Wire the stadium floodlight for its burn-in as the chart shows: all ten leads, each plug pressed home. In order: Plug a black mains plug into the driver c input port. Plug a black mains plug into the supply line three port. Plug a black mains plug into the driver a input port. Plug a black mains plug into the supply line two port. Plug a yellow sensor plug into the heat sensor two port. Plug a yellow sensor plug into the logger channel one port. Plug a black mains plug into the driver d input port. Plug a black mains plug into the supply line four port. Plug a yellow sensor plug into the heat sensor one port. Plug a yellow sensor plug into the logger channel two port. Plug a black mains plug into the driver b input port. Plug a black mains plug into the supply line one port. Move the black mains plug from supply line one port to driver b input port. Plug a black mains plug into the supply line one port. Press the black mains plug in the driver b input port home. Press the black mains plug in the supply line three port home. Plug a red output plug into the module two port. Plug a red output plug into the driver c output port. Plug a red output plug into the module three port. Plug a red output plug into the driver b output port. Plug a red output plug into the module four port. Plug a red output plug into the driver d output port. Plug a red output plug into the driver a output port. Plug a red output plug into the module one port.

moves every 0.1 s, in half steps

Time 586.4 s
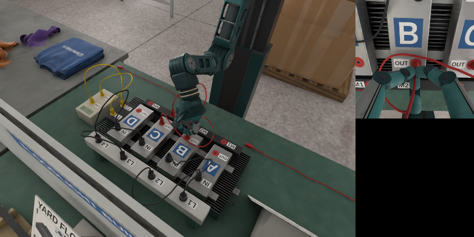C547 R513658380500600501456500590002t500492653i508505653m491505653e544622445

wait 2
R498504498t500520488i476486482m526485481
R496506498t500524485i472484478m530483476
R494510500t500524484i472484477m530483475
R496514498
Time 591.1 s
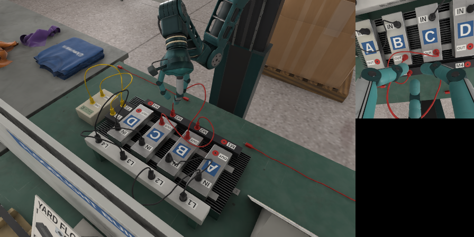C547 R498621389496599485480514597024t500479653i518510652m483510652e530617441

R428504607498550490500
R442530612503548486500
R453546614507546482500
R469558615509544478500
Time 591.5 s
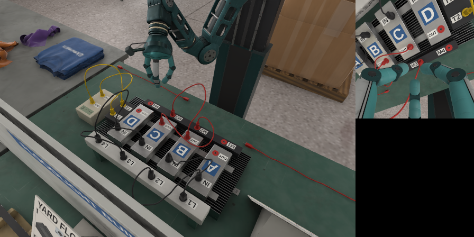C547 R486624408500599485511515598024t500479653i518510652m483510652e530619452

R484564613509544476500
R500570614507544472500
R514574611507542470500
R528578605505540466500
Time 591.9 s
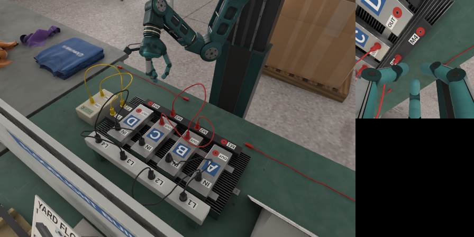C547 R484639435516598487546504589024t500479653i518510652m483510652e536622461

R542580600505538462500
R554582592504538460500
R563584583500538458500
R569588573496536454500
